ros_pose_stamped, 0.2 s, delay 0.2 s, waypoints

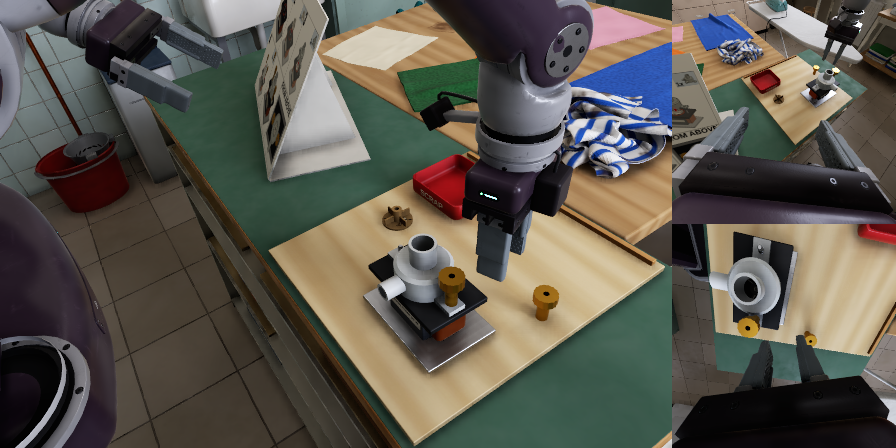R 492 -297 1018, -1 1 -100, 98 20 -1, 35. L 389 103 1147, 54 -63 -56, -80 -60 -9, 94. Base. Camera 166 -499 1393, 42 64 -65, 76 -63 -14
right_pose: {position: {x: 0.4918, y: -0.2968, z: 1.0181}, orientation: {x: -0.633, y: -0.774, z: 0.000, w: 0.008}}
right_gripper: {position: 0.0346}
left_pose: {position: {x: 0.3890, y: 0.1025, z: 1.1473}, orientation: {x: 0.780, y: -0.412, z: 0.437, w: 0.176}}
left_gripper: {position: 0.0940}
base: {forward: 0.0000, left: 0.0000, turn_left: 0.000}

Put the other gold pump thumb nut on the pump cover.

right_pose: {position: {x: 0.5302, y: -0.3172, z: 1.0007}, orientation: {x: -0.226, y: -0.974, z: -0.002, w: 0.002}}
left_pose: {position: {x: 0.3896, y: 0.1029, z: 1.1470}, orientation: {x: 0.780, y: -0.412, z: 0.437, w: 0.176}}
base: {forward: 0.0005, left: -0.0002, turn_left: 0.000}
